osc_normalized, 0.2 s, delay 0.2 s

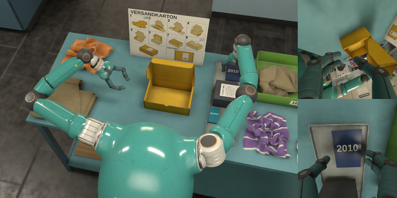R 681 -311 840, 0 1 -100, 2 -100 -1, 86, tips 0 -52 146, 12 51 146, -12 51 146. L 411 213 967, -1 -71 -71, 87 -36 35, 29, tips 0 24 145, 12 -23 146, -12 -23 146. Base. Camera -467 -176 2287, 52 16 -84, 22 -97 -5

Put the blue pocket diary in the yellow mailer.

[0.002, -0.002, -0.016, 0.000, 0.000, 0.000, -0.37, 0.000, 0.000, 0.000, 0.000, 0.000, 0.000, 0.000, 0.000, 0.000, 0.000, 0.000, 0.000, 0.000, 0.000, 0.000, 0.53, 0.000, 0.000, 0.000, 0.000, 0.000, 0.000, 0.000, 0.000, 0.000, 0.000, 0.000, 0.000]
